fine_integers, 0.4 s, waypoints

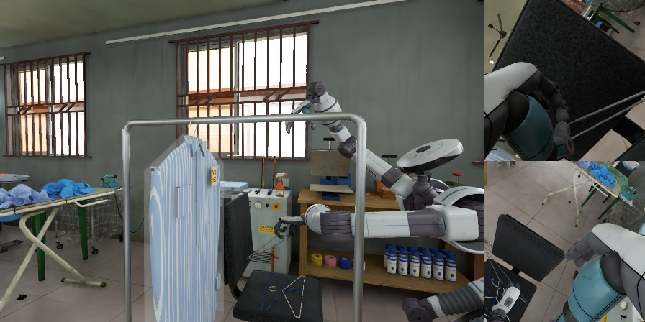R 745 -214 1382, -13 1 -99, 99 0 -13, 119, tips 21 -14 152, 30 130 154, 6 130 155. L 858 -130 753, 48 35 -81, -88 13 -46, 0, tips 25 -48 133, 31 -64 135, 9 -56 79. Camera 710 1269 1247, 25 -97 -4, -97 -25 1
74480,-21428,138192,-21516,-21525,1318,11900,2126,-1357,15191,2996,12956,15361,572,13024,15452,85754,-13049,75262,-17396,18098,-1043,0,2542,-4829,13307,3094,-6445,13538,853,-5583,7930

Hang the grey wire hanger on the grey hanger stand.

74472,-21420,138189,-21517,-21526,1320,11900,2125,-1353,15192,2996,12954,15362,572,13023,15453,87147,-7244,84779,-18884,18382,1015,0,2644,-6000,12676,3009,-5369,12818,853,-5585,7929
